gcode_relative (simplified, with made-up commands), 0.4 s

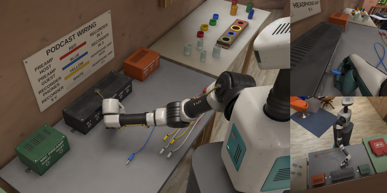R 407 -621 30, 40 -23 -89, -72 -68 -15, 2, tips 17 34 106, 18 58 108, 6 45 63, -10 43 56, -22 42 51. Base. Camera 380 432 1106, -11 -73 -67, -99 15 0

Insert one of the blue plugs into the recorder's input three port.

G91 G1 X7.7 Y-6.1 Z1.2 A0.0 B0.0 C0.0 S0.0
M100 (thumb) 1.1 5.3 -5.1
M100 (index) 1.7 -5.1 -5.1
